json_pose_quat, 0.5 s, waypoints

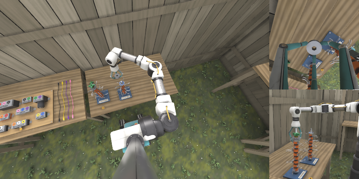R 610 21 196, 0 0 -100, -100 -3 0, 53, tips 0 -33 199, 28 17 199, -28 17 199. Base. Camera 51 -19 1163, 35 -9 -93, -27 -96 0
{"arm": {"position": [0.610, 0.021, 0.196], "rotation": [0.000, -0.717, 0.697, 0.000], "gripper": 0.053, "thumb": [0.000, -0.033, 0.199], "index": [0.028, 0.017, 0.199], "middle": [-0.028, 0.017, 0.199]}, "base": [0.000, 0.000, 0.000]}

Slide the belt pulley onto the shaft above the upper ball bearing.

{"arm": {"position": [0.570, 0.012, 0.325], "rotation": [-0.001, -0.702, 0.712, -0.001], "gripper": 0.038, "thumb": [0.000, -0.024, 0.197], "index": [0.015, 0.009, 0.196], "middle": [-0.015, 0.009, 0.196]}}
